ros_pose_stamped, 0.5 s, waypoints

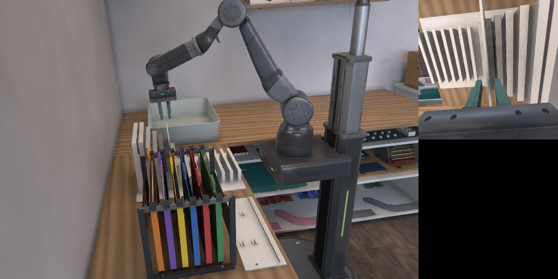R 563 -214 283, -3 1 -100, 100 -1 -3, 22. Base. Camera 592 1194 766, -14 -91 -40, -98 17 -5
pose: {position: {x: 0.5629, y: -0.2140, z: 0.2835}, orientation: {x: -0.709, y: -0.705, z: 0.010, w: 0.014}}
gripper: {position: 0.0221}
base: {forward: 0.0000, left: 0.0000, turn_left: 0.000}

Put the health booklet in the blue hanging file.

pose: {position: {x: 0.5625, y: -0.2132, z: 0.2780}, orientation: {x: -0.709, y: -0.705, z: 0.010, w: 0.013}}
gripper: {position: 0.0001}
base: {forward: -0.0001, left: 0.0000, turn_left: 0.000}
